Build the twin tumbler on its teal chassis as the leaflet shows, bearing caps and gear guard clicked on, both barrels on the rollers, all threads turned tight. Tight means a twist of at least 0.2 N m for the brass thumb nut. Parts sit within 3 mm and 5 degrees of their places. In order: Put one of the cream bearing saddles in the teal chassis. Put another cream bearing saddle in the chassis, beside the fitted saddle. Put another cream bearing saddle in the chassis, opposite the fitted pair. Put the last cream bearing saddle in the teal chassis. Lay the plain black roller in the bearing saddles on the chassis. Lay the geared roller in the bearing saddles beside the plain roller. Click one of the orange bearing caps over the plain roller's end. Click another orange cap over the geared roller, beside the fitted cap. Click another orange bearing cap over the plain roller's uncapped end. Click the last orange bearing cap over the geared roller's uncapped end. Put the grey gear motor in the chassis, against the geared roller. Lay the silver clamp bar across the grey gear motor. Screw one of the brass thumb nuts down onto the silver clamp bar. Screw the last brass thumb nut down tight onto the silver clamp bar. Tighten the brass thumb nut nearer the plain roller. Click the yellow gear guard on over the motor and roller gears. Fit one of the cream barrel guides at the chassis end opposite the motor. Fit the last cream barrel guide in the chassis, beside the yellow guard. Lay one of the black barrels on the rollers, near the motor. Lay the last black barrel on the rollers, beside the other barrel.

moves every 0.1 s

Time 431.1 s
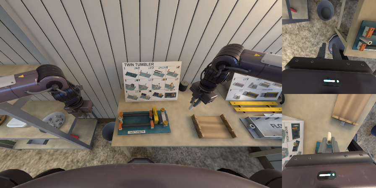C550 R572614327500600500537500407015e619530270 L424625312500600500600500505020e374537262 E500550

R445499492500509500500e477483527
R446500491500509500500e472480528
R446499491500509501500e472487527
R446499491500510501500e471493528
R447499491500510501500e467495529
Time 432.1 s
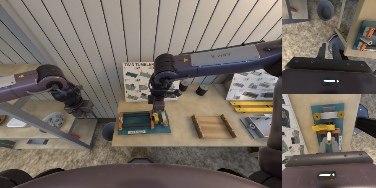C550 R517618318500600500506500400015e586523298 L424625312501600500600499505020e374537261 E500550

R491515497
R499511498
R501505499
hold
hold
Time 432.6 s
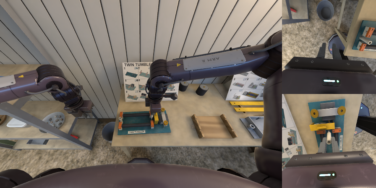C550 R516622318500600500505500400015e582526301 L424625312501600500600499505020e374537261 E500550

hold
R501500499
R501503499
R502507499
R502510499501501500500
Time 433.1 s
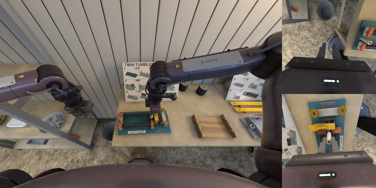C550 R516624318500600500505500400015e582526301 L424625312501600500600499505020e374537261 E500550

R502511499
R501510499
R501508499
R501508499
R501510499
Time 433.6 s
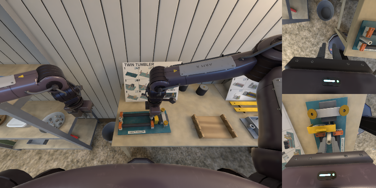C550 R516630318501600500504500400015e581530302 L424625312501600500600499505020e374537261 E500550

R501513499
R501515499
R501516499
R500515499e496506503
R500512499
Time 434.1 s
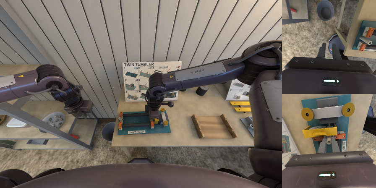C550 R516638318501600500504500400015e579534304 L424625312501600500600499505020e374537261 E500550

R501508499
R501504499
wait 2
R501501499500500500510
R501501499500500500509
hold
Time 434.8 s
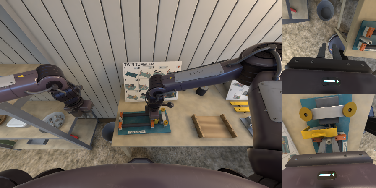C550 R516640318500600500504500400015e579535305 L424625312501600500600499505020e374537262 E500550

hold
R501500499
hold
R501496499 L499497500
R501490499 L496494503
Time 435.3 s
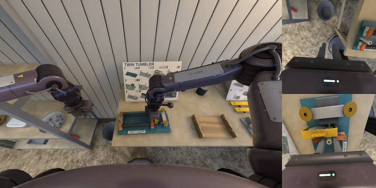C550 R516640318501600500504500400024e579535304 L423624313501600500600499505020e374537261 E500550

R505481502501497498500 L492489509
R510472507501494495500 L487484515
R519473515501489490500 L485482516
R530481526503482483500e479477499 L486483515
R539489534505477479500e472479500 L489487511500500501500
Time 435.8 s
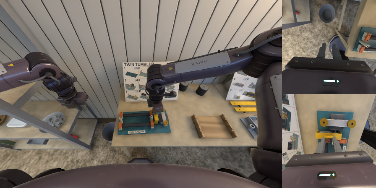C550 R524628326516599505522501403024e575525303 L416617320501600500600499505020e374535261 E500550

R543494539508474477500 L493491507
R544496542511473477500 L497495503
R544496544514472478500
R542495543516472480500
R538495541517474482500
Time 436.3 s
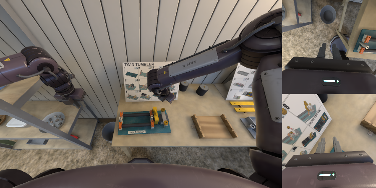C550 R548625349543580541568500427024e567519302 L414615322500600500600500505020e375534261 E500550

R533495537517477486500e517510501
R526496530515480490500e531519501 L501499499
R520498521512486493500e529516499
R513498512508491496500e519511498
R506499505505495498500e511507499
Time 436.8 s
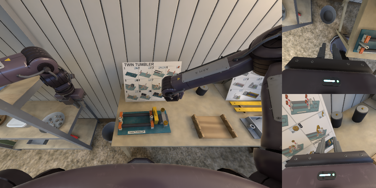C550 R560624365539559571588500452024e578524301 L414614322500600500600500505020e374534261 E500550

R502499501
hold
hold
hold
hold
hold
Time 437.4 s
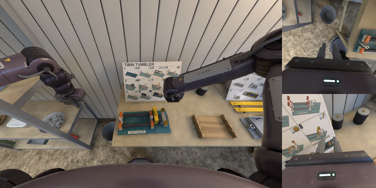C550 R560624365538557573589500454024e580525301 L414615322500600500600500505020e375534261 E500550

R502500499 L502499499
hold
R502500499
hold
hold
R501499498
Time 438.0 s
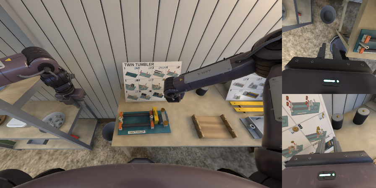C550 R561624365538557573589500454024e580525301 L414615323500600500600500505020e375534262 E500550

B502495500
B504485500
B508473501
B511462501
B514453500
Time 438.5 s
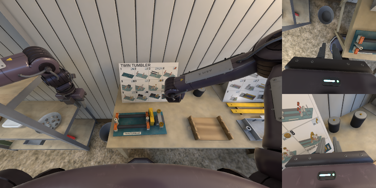C550 R562624366538557573589500454024e583525301 L416615323500600500600500505020e377534263 E500550

B516446500
B517442500
L499499498 B517440501
B517441501
B516443501
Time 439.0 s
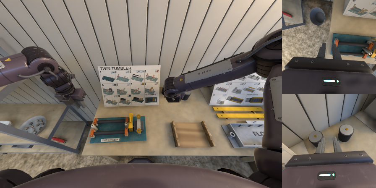C550 R561624365538557573589500454024e580525301 L414615322500600500600500505020e374534262 E500550

B515447500
B514454500
B511463501
B508473501
B505484500
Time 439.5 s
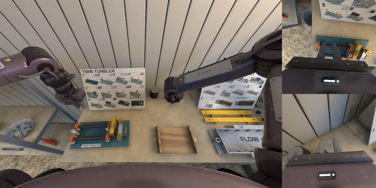C550 R560624365537558573589501454024e580525301 L414614322499600500600501505020e374534261 E500550

hold
hold
hold
hold
hold
